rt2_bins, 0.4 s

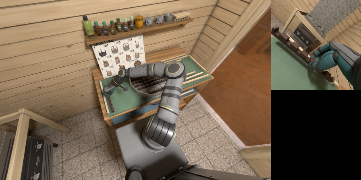R 439 170 68, 0 20 -98, 1 98 20, 8, tips 13 28 104, 20 49 106, 5 49 105. Base. Head -22 56. Camera 6 132 721, 51 -21 -83, -37 -93 0

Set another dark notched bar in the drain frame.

0 142 55 149 124 129 58 255 128 128 128 128 128 128 128 128 128 128 128 128 128 128
